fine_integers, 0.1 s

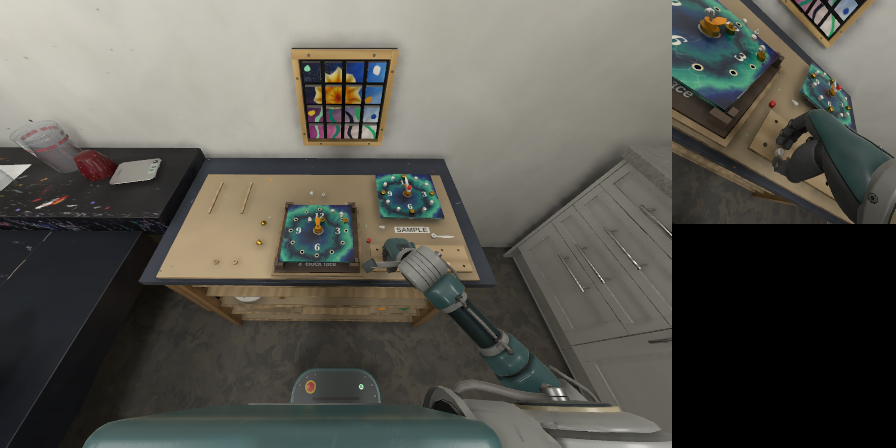R 423 -160 844, 1 0 -100, 100 0 1, 19, tips 15 31 124, 23 65 126, 6 65 125, -10 40 66, -21 39 60. Base. Head 0 54. Camera 125 -4 1455, 59 0 -81, 0 -100 0
42258,-16031,84359,22235,22186,107,1873,1531,3099,12395,2331,6477,12555,611,6465,12475,-1027,4029,6581,-2140,3907,5958,0,0,0,-14,9410

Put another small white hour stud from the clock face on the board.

42266,-16011,84369,22231,22183,125,1938,1526,2912,12425,2331,6408,12556,611,6431,12507,-977,4029,6614,-2039,3907,5964,-4,-3,0,-5,9412
